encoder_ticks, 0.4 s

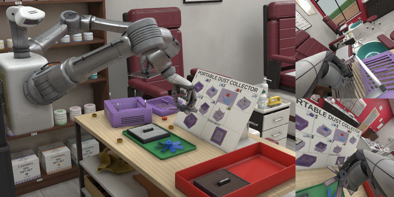R joints 114 72 -112 104 -104 73 -82, 624 -321 179, 0 0 -100, 74 -68 0, 23, tips 15 30 133, 26 70 136, 6 69 135, -11 47 60. L joints 108 52 -106 71 -94 60 -116, 780 218 204, 0 0 -100, -94 -34 0, 7, tips 16 -37 134, 25 -60 135, 8 -59 134, -11 -47 60. Torso joints 645. Base. Camera -277 -1427 669, 52 80 -31, 84 -55 -1
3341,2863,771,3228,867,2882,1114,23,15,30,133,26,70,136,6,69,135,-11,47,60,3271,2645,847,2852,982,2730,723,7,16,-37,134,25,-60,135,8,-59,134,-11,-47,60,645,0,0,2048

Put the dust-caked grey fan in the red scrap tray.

3301,2967,755,3157,848,2810,971,8,15,46,129,24,61,133,6,62,133,-11,46,61,3272,2645,847,2851,984,2732,721,0,12,-57,127,24,-53,132,6,-49,128,-11,-46,60,644,0,0,2048
